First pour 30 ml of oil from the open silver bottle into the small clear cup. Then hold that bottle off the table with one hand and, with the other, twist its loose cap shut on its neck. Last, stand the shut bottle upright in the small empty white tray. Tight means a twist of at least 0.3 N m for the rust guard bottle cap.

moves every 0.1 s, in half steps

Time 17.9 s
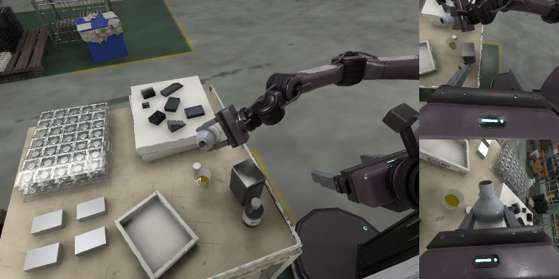C549 R494634367418557501453432556058e611606415 L561595312488575565595490529086e617576216

R500442530484492516500 L508516510489498500460
R499466539478490521500 L507518514489500498469e471486508
R501480544476488523500 L505520515487498498500e476476511
R503480544475488526500 L505522515485498499500e480470509
R502482542474488524500 L508524516487500498500e477468514
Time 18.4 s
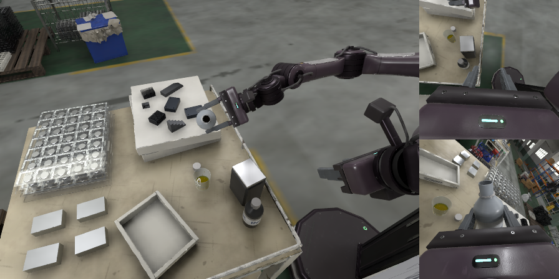C549 R493627378409538482460436566058e620610430 L562601316489583554595493531048e611572219

R502480542476490523500 L507524514485500499500
R503480544477490525500 L507524514485498499500
R505480543475488526500e532536518 L507524514487498498500
R505480545474488524500 L507522514487498500500
R503480545476490523500 L507520513487498500500
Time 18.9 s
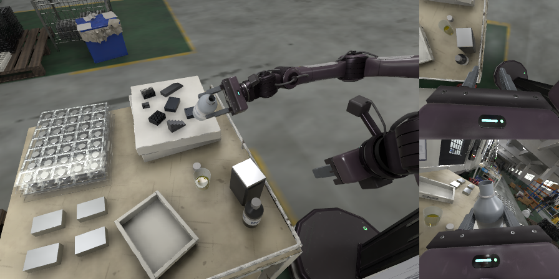C549 R494622389406511466466444576058e630618438 L563608320489590542594496534048e608560223

R503480545476490523500 L506518511489498500500
R505480543476488523500 L505514509491500499500
R506482540478490523500 L505512507493500498500
R504482537479492520500 L505510507494500500500
R506486528484494514500 L506506506496500499500
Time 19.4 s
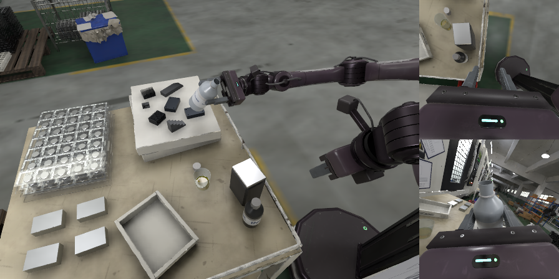C549 R494617400410484458469454583058e633624437 L564612322489593535594498534048e607551229

R505490520489496510500 L506504504496500499500
R503492509 L505502502
R503496503499500503500
hold
R504498499
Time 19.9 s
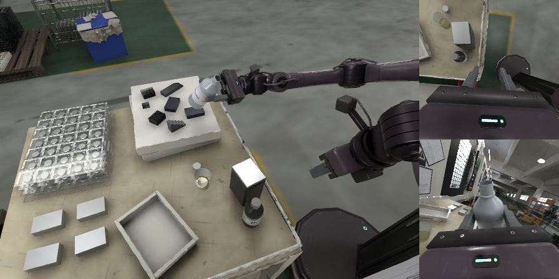C549 R494617402412480458470456585058e633625436 L564612323490594534594498534048e606549230

hold
hold
L504498501
L506496500
hold
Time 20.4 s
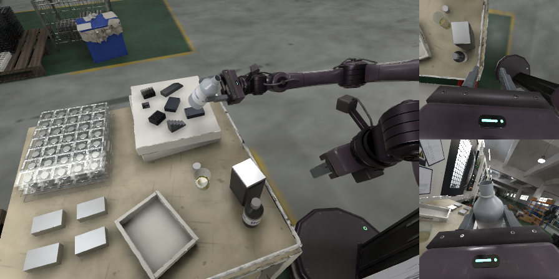C549 R494617402412480458470456585058e633625436 L564612323490594534594498534048e607549230

L504498501
hold
hold
L490500514506510504500
L477504531513518506500
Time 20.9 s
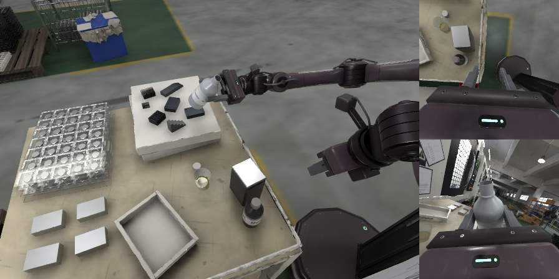C549 R494616402412480458470456585058e633625436 L562612325490592537596499529048e606549230

L472508546523516505500
L471510557531512504500
L474508560535504503500
L480508558538494499500
L484508557538486495500
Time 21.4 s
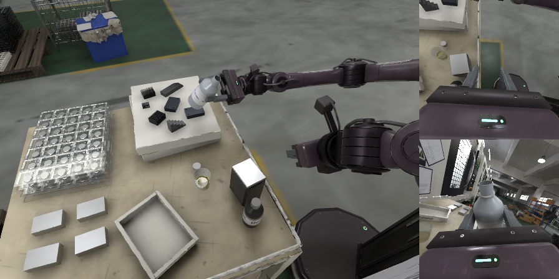C549 R494617402412480458470456585058e633625436 L555616340491577564597492524048e597560228

L487508553538482493500
L488508551540478492500
L489508548541474490500
L489508542540472488500
L487508536538470489500
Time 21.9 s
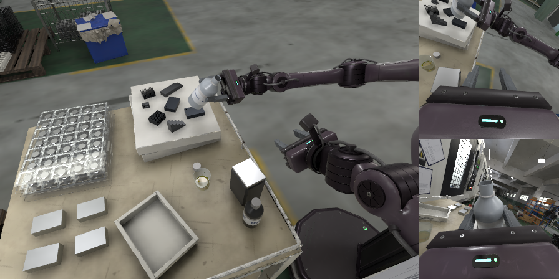C549 R494617402411480458470456585058e633625437 L550618354480550584587471539048e592582225

L487506530538466487500e500586500
L486506526537464485500e504602505
L485508522536462483500e510618511
L483508517536462483500e517614519
L481508511536460481500
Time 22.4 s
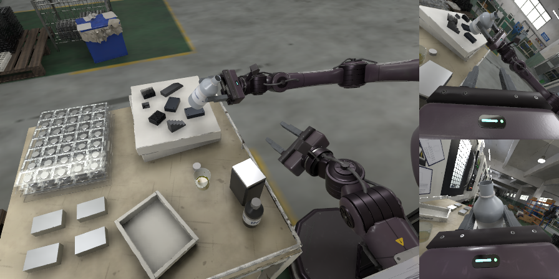C549 R494617402412480458470456585058e633625437 L544621360455526586564442551048e594610227

L477508508533458480500
L473506503533458478500
L470508498532458476500
L464508494529458473500
L459506491526458472500
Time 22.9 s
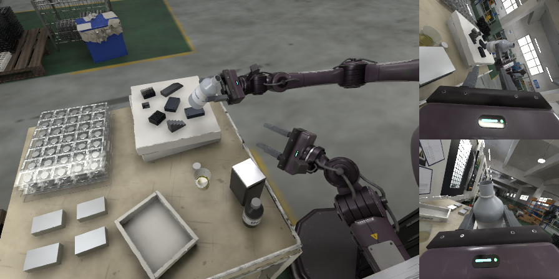C549 R494617402412480458470456585058e633625437 L535623360428517568525416548048e602636238

L452506489525458468500
L447506489524458466500
L442504491522460465500
L434504494520462461500
L424504501520464459500
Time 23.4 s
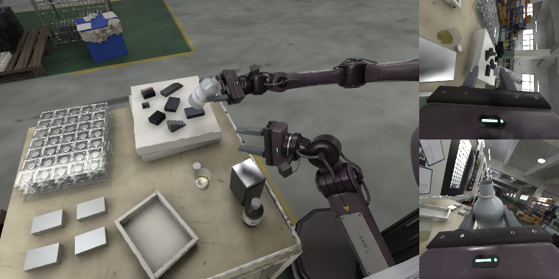C549 R494617402411480458470456585058e633625437 L518626358416534543478407530048e599652261

L419504512519466457500
L423508521518468455500
L427512528516472456500
L436516529513474457500
L447520529511474458500
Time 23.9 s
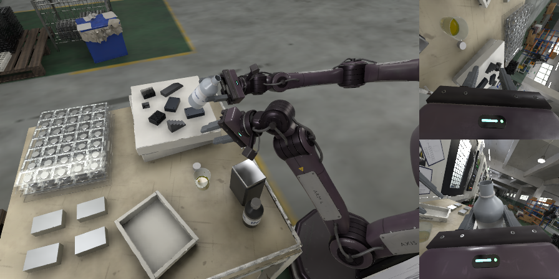C549 R494617402412480458470456585058e633625437 L497630365427563527436424505048e588651295

L456526526508474461500
L466530523506474462500
L476532515501476461500
L482532510499478462500
L489534504500478464500
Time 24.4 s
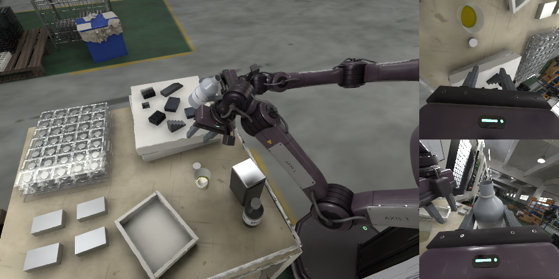C549 R494617402411480458470456585058e634625437 L489639371451586514413453485048e578638312

L494536500498480465500
L498536494498480465500
L501536491496480465500
L504536486496482463500
L507536483494482466500
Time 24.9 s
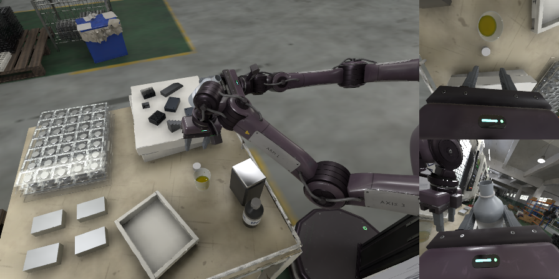C549 R494617402412480458470456585058e634625437 L488650368482598504406484469048e572626321

L509530482496484470500
L509524484496488476500
L509516488496492482500
L507512491498494488500
L506504494
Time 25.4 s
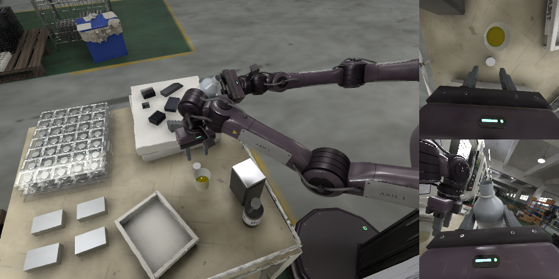C549 R494617402412480458470456585058e634625437 L489656366500600500408500460048e568616323

hold
L503498497500500500500
L503498497
hold
hold
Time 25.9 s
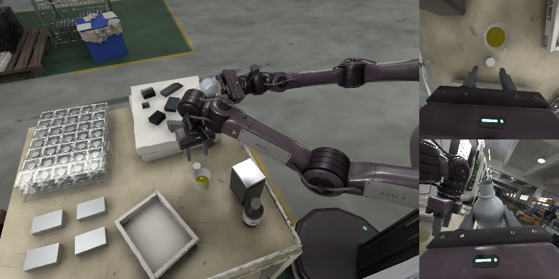C549 R494617402412480458470456585058e634625437 L489656366500600500408500460048e568616323

hold
hold
L504496494
hold
L505498496
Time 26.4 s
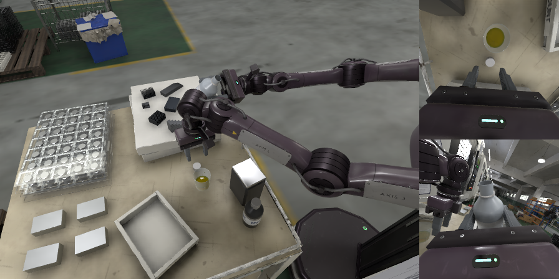C549 R494617402412480458470456585058e634625437 L489656365500600500408500460048e568616323

hold
hold
L504514499
L501532497
L501544497
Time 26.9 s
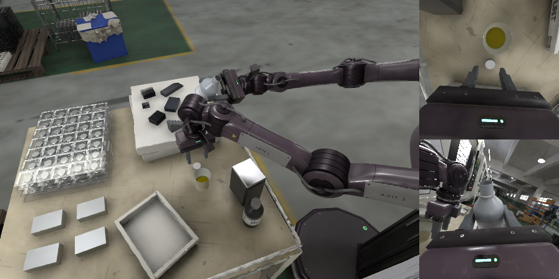C549 R494617402412480458470456585058e634625437 L489661365500600500408500460048e569617323

L501546497
L503542497
L503534497
L506528498
L506522498
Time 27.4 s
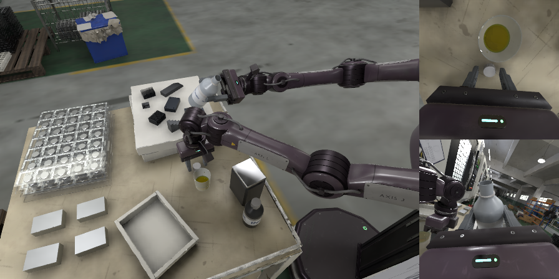C549 R494617402412480458470456585058e634625437 L488671365500600500408500460048e569618323

L505514496
hold
hold
hold
hold
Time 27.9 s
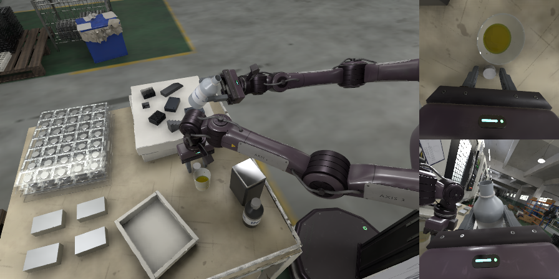C549 R494617402412480458470456585058e634625437 L488673365500600500408500460048e569619323

L506496498500498500460
L506496498500498500460
L506496498500500500460
L505498496
hold
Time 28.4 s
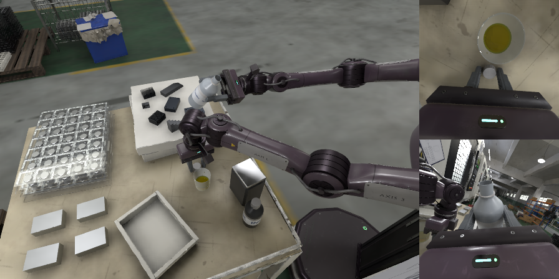C549 R494617402412480458470456585058e634625437 L488673365500600500408500460029e569618324

L505498496501500502464
hold
hold
L505494496
R498496501501500502500 L502474499
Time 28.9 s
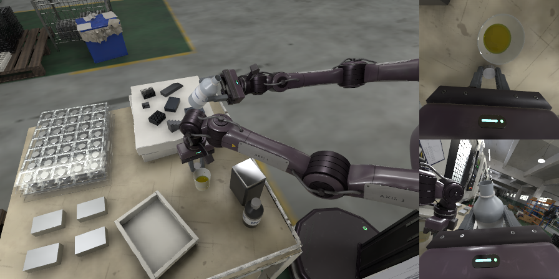C549 R494617402412480458470456585058e634625437 L488672365500600500408500460027e570619323

R492496503501502504500 L499450503500496500500
R488496502502504506500 L491428510505476507500
R488496502502504506500 L484416516509454514500e494468513
R486494503504506505500 L480410522516442520500e501478515
R482496504505506507500 L477412525522440526500e505488515
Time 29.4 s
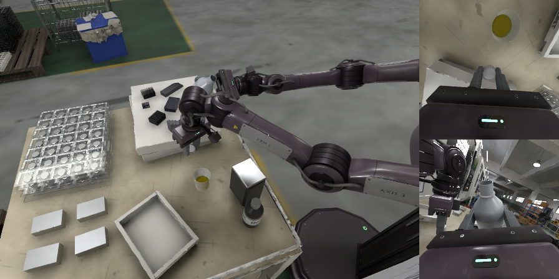C549 R490616403411477461475453584058e630625434 L483651370486599508429496430027e569614325

R480496505503506508500 L478418527525440529500
R482496504503506508500 L480422526526442527500
R484496503504506505500 L481424526532442525500
R486496503504504505500 L484424527536442523500
R490496501502504506500 L488428527541440520500
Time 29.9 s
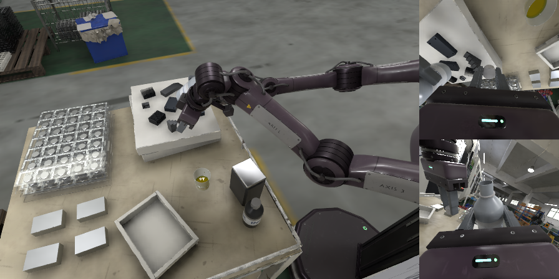C549 R484616405411473464482449584058e625623428 L477630378456588520478511403027e571615329

R492496501501504504500 L490426527545440518500
R492496503501504504500 L495428527548442515500
R496494501 L501432527549442508500
R500496500 L509438525551442499500
L515440524550442491500e507460527
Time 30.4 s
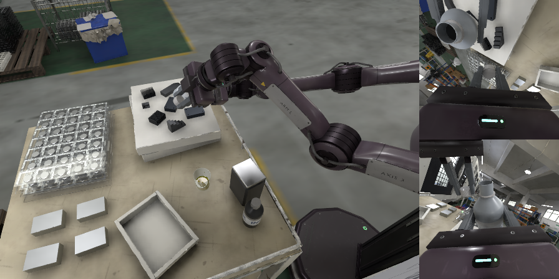C549 R482616405410471466484448584058e622622424 L476612386437573527529554421027e577611338

R504498499503500501500 L521448524549444483500e499462515
L524454521550444480500e496470508
R503496497 L529458517550446478500e497478503
L533464516551446478500e496486499
L538470516551446478500e497496499
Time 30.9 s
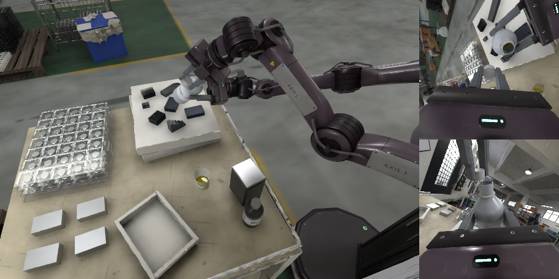C549 R482616405411472465485447584058e622622424 L483601392438573528570568480027e576604340

L539476516551446476500e497500497
L543482514553448475500e497502497
L544490512552448473500e501510497
L543498513548450474500e501514496
L538504512544454476500e504516499
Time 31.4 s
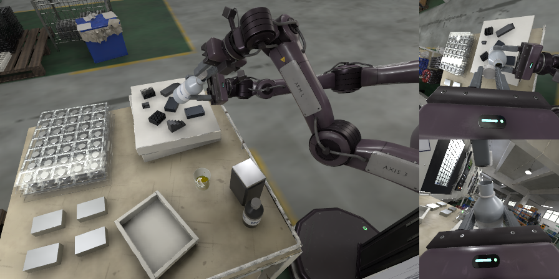C549 R482616405411472465485447584058e622622424 L494598397440573533578543545027e575607338

L529512509536462481500e507516502
L518514509524474485500e510516505
L507518508512488492500e513516508
L501520508504496499500e517516511
L499512504e514510510
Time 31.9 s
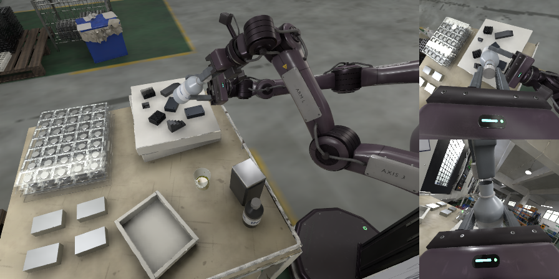C549 R482616405411472465485447584058e622622424 L496604400441573534572528563027e577612338

L502502499
hold
hold
hold
hold
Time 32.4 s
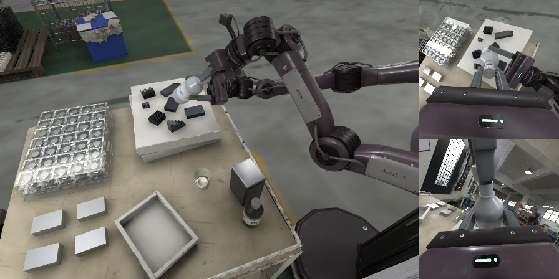C549 R482616405411472465485447584058e622622424 L496604400441573534572528563027e577612338

hold
R505496496
hold
R503496497
hold
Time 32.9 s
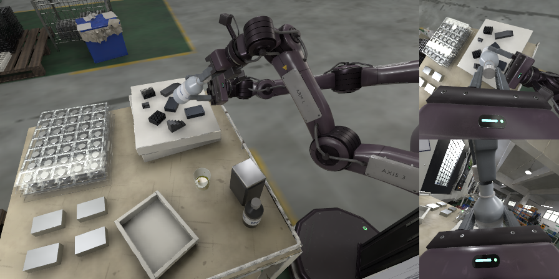C549 R482616405411472465485447584058e622622424 L496604400441573534572528563027e577612338

hold
L502498499
hold
L502498499
L500500500
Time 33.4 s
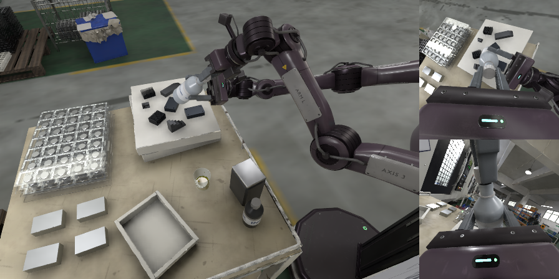C549 R482616405411472465485447584058e622622424 L496604401441573534572528563027e578612338

hold
L501500497
L499502498
L499502498
hold
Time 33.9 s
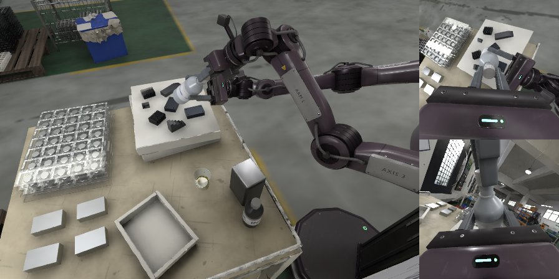C549 R481616405410472466485447584058e622622424 L495605401441573534572528563027e578612339

hold
L502498495
L504496494
hold
R506496498 L502498495
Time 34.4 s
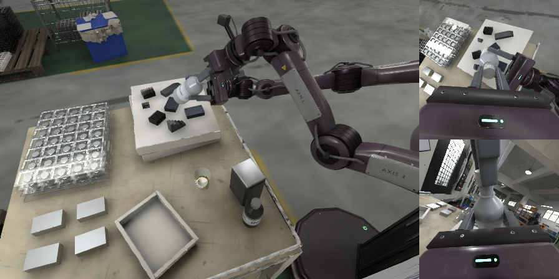C549 R482616405411472465485447583058e622622424 L495604401441573534572528563027e578612339

hold
hold
L501500496
L499500498
hold
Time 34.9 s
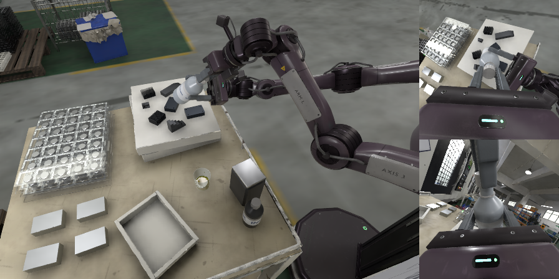C549 R482616405411472465485447584058e622622424 L495605401441573534572528563027e578612339

L503498497
hold
hold
hold
L500504500
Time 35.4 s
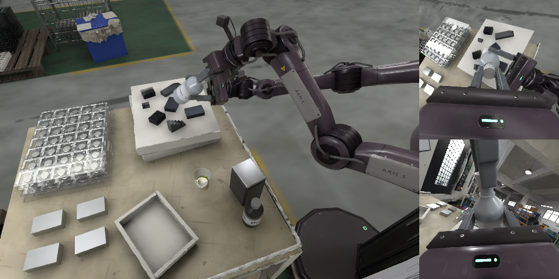C549 R482616405411472466485447584058e622622424 L495605401441573534572528563027e578612339

L495510504498502501500
L497508503488516508500
L502500499472534518500
R503496497500500500500 L502498495454554527500
L502498495442570533500
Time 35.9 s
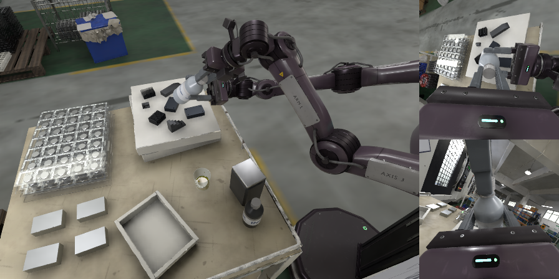C549 R482616405411471465484448584058e622622424 L494607402441573534581552528027e578615338

L502500495439578536500
R504496499 L503500497437578537500
L503500497437578537500
L503498497437578537500
L503500497437578537500
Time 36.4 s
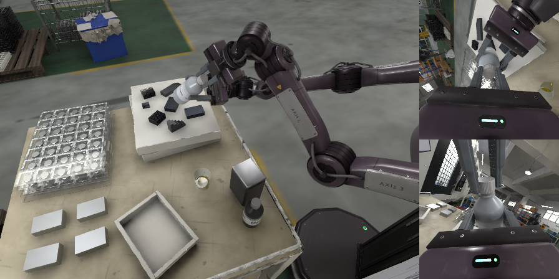C549 R482616405411471465485447584058e622622424 L494607402441573535543565438027e576620332

L501500497437578537500
L501500497437578537500
L501498497437578539500
L503500497437578539500
L503500497437576537500
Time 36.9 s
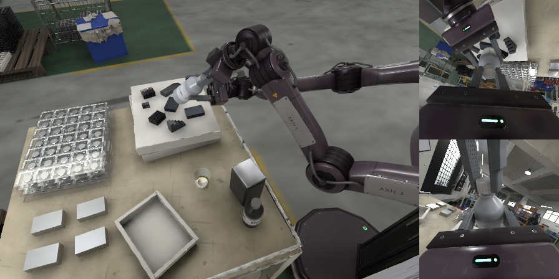C549 R482616405411471465485447583058e622622424 L493607402441573536464516408027e575622329

L502500499437576537500
L502498499437578537500
L502498499437578537500
L503498497439578536500
L503498497439578536500
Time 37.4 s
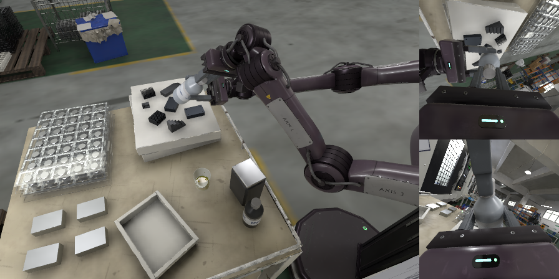C549 R482616405410472466485447583058e622622424 L493607402442573536419451467027e573619328

L504500499437578537500
L502498499437578537500
L504498499439576536500
L503498497446566532500e477460489
L504498499454558527500
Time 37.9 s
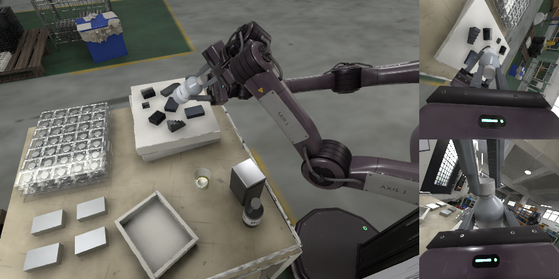C549 R482616405410471466485448584058e622622424 L493607402441573535447433552027e568612326

L504498499457554524500
L503500497457552524500
L503500497465544521500
L503498497474532516500
L505500496482520510500
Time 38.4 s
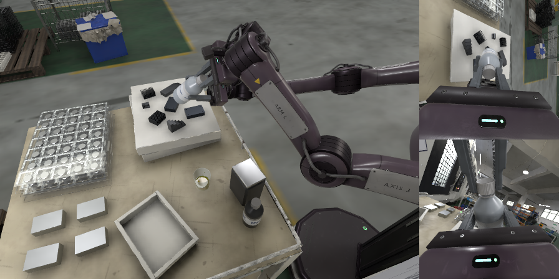C549 R482616405410470468487449585057e622623424 L493607402441573535483447583028e565606324

hold
hold
hold
L508496497497502499500
L509494497499500498500
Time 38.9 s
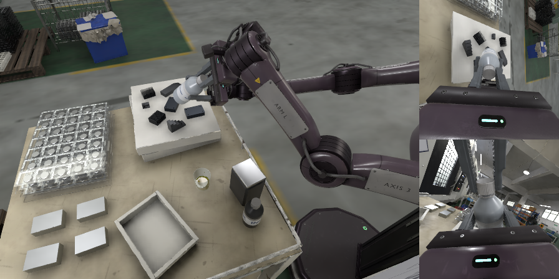C549 R482615405410470467486448584057e622623424 L493607401441573535484447584028e565605323

hold
hold
hold
R503500501502498499523
hold
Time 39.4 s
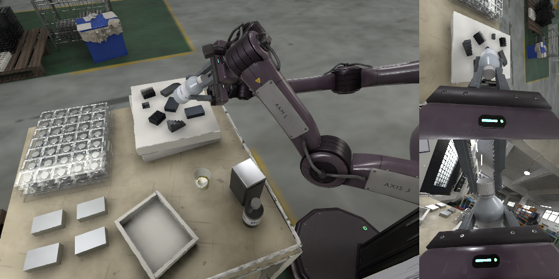C549 R482615405411470466486448584057e622623424 L493607402441573535484447583028e565605324

L508496497
hold
hold
hold
R516502503
